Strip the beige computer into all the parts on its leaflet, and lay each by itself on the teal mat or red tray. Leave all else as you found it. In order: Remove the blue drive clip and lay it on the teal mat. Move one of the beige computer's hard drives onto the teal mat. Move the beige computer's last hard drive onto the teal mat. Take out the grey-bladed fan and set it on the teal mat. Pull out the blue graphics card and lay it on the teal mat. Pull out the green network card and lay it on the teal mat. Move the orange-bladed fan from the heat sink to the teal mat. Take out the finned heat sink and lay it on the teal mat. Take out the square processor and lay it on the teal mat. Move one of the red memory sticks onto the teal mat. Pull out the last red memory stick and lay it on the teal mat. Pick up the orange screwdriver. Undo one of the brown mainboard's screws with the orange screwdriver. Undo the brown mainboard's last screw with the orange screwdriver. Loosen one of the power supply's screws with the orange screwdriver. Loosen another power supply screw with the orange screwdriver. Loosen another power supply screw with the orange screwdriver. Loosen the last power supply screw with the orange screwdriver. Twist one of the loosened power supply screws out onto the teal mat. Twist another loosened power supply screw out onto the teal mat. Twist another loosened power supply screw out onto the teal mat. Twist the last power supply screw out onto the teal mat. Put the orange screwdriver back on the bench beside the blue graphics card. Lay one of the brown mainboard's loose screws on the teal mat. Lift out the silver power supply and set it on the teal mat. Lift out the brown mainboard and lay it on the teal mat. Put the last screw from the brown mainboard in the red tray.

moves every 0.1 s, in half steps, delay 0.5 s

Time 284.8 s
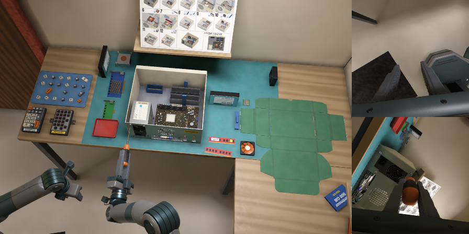C564 R444850382507501600454411504029e489783295 L389865335500600500597500477050e319822296

R504496498516500645500
R504496498516500651500
R504494498517500653500e577616564
R506494497517502653500
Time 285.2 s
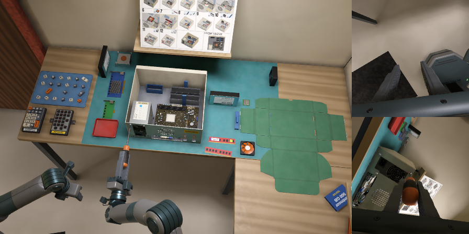C564 R444850381507501600465406504029e492784297 L389865335500600500597500477050e319823296

R506494499517502653500
R508494499517502653500e538594534
R506496499519502653500e518560520
R506496497519500653500e505532510
